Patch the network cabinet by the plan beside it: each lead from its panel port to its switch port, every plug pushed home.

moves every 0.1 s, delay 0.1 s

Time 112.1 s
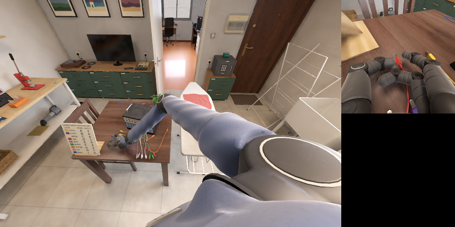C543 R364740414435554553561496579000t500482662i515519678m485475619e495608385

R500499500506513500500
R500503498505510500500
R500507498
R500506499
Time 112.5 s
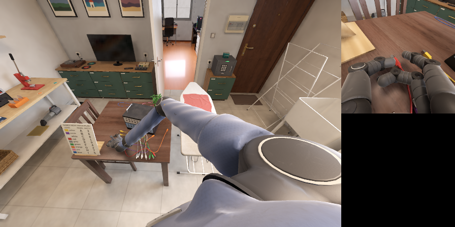C543 R365741414442551563570492571000t500482662i515519678m485475619e492613381

R500502500
hold
hold
hold
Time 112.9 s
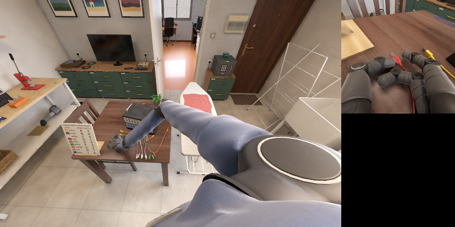C543 R364742414442551563570491571000t500482662i515519678m485475619e491613381

R500501498500501500500
R501503498499502500500
hold
R501500499
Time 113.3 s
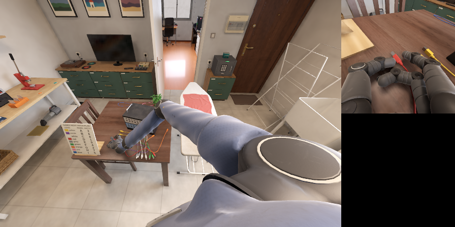C543 R365743414443551564571492570000t500482662i515519678m485475619e492615380

R500499499
hold
hold
hold
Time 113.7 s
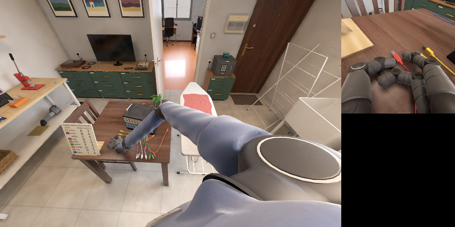C543 R365744414443551564571492570000t500482662i515519678m485475619e492615380

R500500499
R500501499
hold
hold
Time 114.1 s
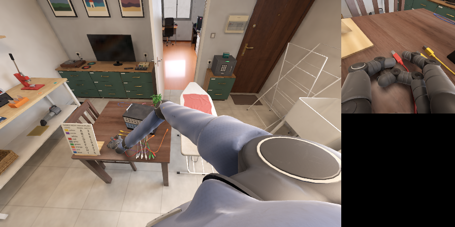C543 R365744414443551564571492570000t500483662i515519678m485475619e491615380

R500501499
R500502499
hold
R501502499
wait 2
R501500499
R501499499501500499500
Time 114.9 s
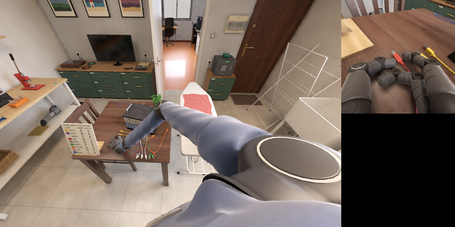C543 R364744415443551564571493570000t500483662i515519678m485475619e491615380

hold
hold
Rt500500503i500482492
Rt500510504i500482493
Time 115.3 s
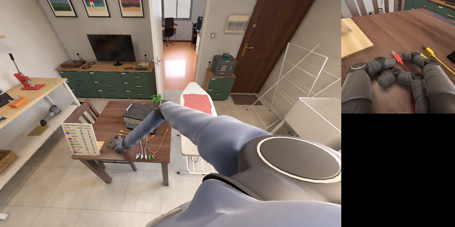C543 R365744414443551564571492570000t500483662i515515677m485475619e491615380

Ri500483492
Ri500483491
hold
hold
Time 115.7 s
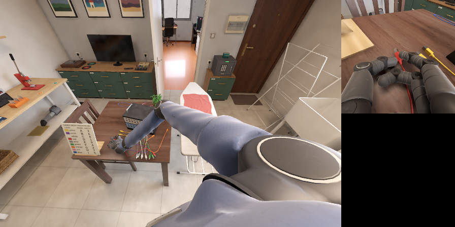C543 R364743414443551564571492570000t500487668i515510675m485475619e491615381

hold
hold
Rt500507498
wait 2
R500494500
R500486500
R500476499500501500500i500484492
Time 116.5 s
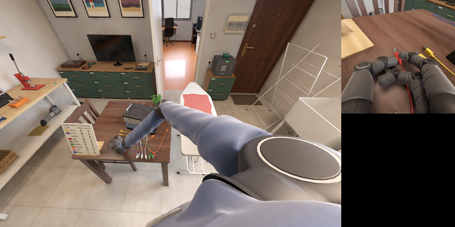C543 R365742415443551564571492570000t500486669i515508674m485475619e492613382

R503469496499503500500t500509496i500488494
R506467492494510502500
R509471488488517505500
R511478488483520509500i500486493e538528500
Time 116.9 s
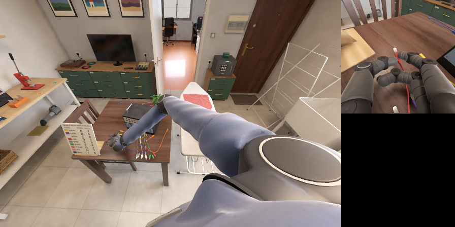C543 R367730412448554566578497563000t500488669i515508674m485475619e500610386

R512485489480520513500t500507496i499486493
R513491491480518516500
R513494491481517518500
R513497492483517520500
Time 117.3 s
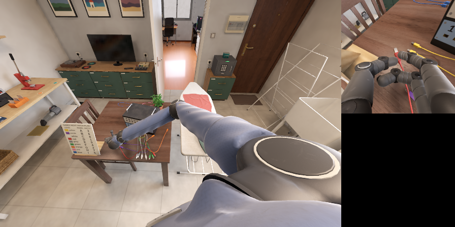C543 R372724408455564562589528536000t500489668i515508675m485475619e517623384

R512498492484517521500
R513498494486516523500
R513498497487516524500e532522490
R513500500489516525500
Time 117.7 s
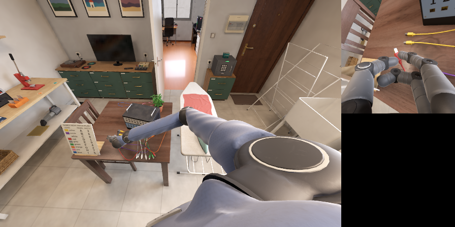C543 R377724406450564559580560503000t500489667i515508675m485475619e531633381

R513501502491516526500
R512501503493515527500
R511502505494515527500
R509502506497514525500
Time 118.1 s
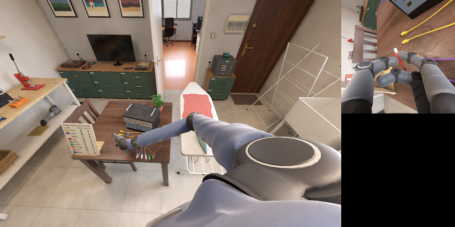C543 R382724407442553562551583477000t500490667i515509675m485475619e539641376

R507502504499512522500
R505501503500508516500
R503501501500505510500
R502500500501503505500
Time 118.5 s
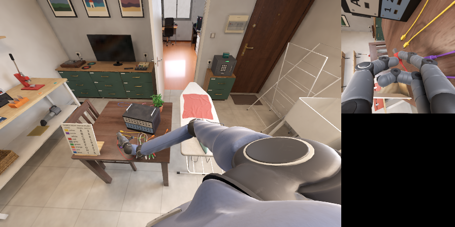C543 R385724410440539569523592467000t500490666i515509675m485475619e540647371

hold
hold
hold
hold
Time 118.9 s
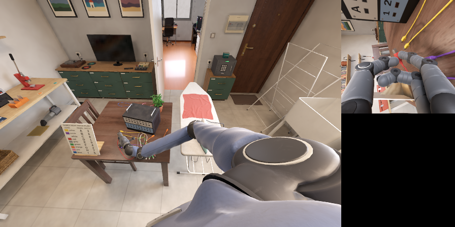C543 R385725410440537571520593468000t500491666i515509675m485475619e539648370

hold
R498498499
hold
hold
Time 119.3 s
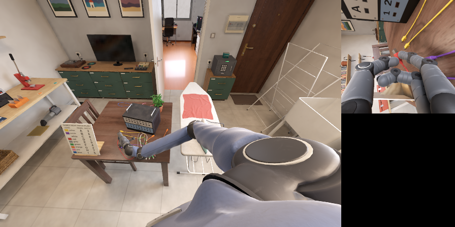C543 R385724410440537571520593468000t500491666i515509675m485475619e539648370

hold
Re503507494
Re507516485
Re510522480
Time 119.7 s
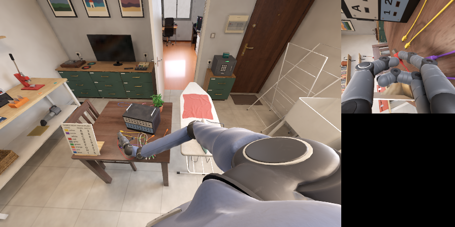C543 R385724410440537571520593468000t500492666i515509675m485475619e540651367

Re509523478
R500500498e508523476
Re507521476
Re506521475
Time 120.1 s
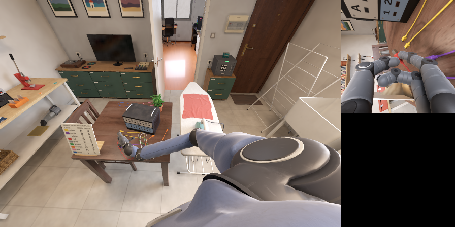C543 R384724410440538570520592468000t500492665i515509675m485475619e544660358

Re506521474
Re504521473
Re503520473
Re502519472
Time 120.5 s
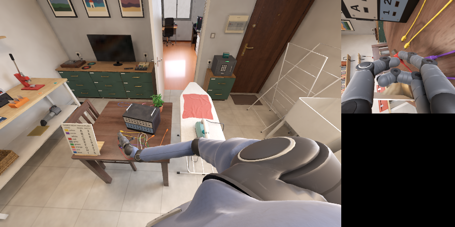C543 R384724410440537571520593468000t500493664i515509675m485475619e546669347

R501499499e501519472
R500499498e499518471
R500499498500500500500e498518470
R500499498e497515472
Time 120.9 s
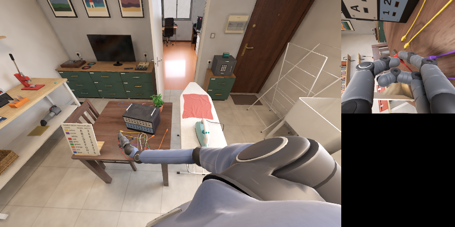C543 R384725410440538571520593468000t500493664i515509675m485475619e546677335

Re498509483
hold
hold
R501499501500502503500
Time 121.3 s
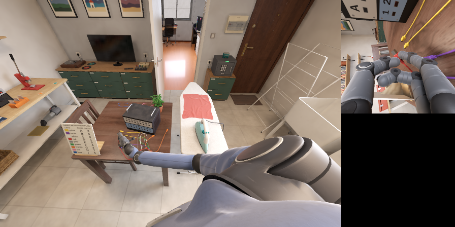C543 R385725411440538570520592468000t500493664i515509675m485475619e546679331

R502499502500504507500
R503500503500507513500
R505501506501509519500
R507504509502511524500
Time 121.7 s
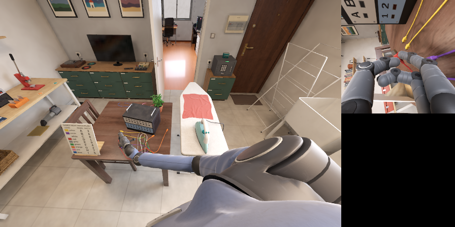C543 R386725412440530575504594466000t500493664i515509675m485475619e543682325

R508505512503513527500
R510505518503512529500
R510506522504509527500
R509506528503505518500
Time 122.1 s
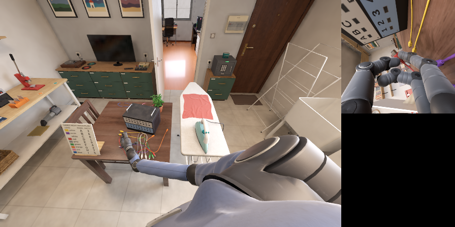C543 R390726420446505584463588471000t500494664i515509675m485475619e532685315

R505505531501502509500
R502503529
R498503521
R497500512
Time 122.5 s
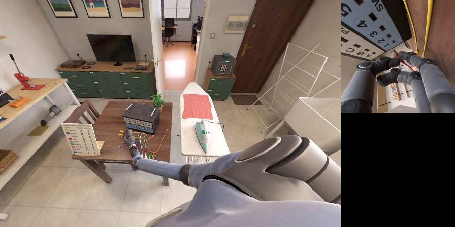C543 R391729432448497585451583474000t500494664i515509675m485475619e525683318

R498500504
R499498500
hold
hold
